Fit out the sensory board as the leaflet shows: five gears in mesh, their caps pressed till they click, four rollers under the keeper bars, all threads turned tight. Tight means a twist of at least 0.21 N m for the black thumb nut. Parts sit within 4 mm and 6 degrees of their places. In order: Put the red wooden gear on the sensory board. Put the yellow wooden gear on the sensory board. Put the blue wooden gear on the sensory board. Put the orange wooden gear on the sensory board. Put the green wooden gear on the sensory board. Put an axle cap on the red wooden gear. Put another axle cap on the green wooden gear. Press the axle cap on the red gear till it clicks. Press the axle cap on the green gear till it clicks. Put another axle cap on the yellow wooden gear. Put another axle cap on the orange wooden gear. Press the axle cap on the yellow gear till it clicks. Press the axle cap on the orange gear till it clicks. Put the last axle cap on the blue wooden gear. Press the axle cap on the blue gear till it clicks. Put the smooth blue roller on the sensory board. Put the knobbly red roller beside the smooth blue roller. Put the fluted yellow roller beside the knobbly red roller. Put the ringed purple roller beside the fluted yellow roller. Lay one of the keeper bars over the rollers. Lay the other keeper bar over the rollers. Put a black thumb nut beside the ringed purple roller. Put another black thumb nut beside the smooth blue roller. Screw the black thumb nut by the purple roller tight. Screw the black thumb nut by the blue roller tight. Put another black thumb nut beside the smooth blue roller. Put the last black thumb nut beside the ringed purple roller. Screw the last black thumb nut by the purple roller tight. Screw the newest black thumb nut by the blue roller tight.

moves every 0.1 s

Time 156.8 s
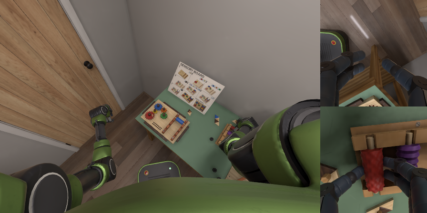C561 R650742336495600495435493424027t500478644i512522646m488522646e581643281 L401723354500600500487500599027t500522645i512478646m488478646e433649257

R499488498
R500478499
R500469499t500516495
R500464499
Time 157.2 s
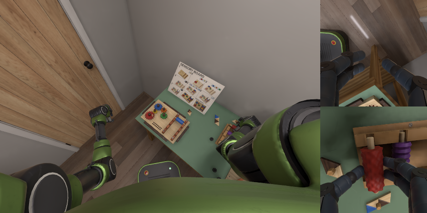C561 R650735336495600495435493425027t500478644i512522646m488522646e578644278 L401723354500600500487500599027t500522645i512478646m488478646e433649257

R499464499
R499475498t500515495i500487496m500487496
R499486499
Rt500514495m500488496
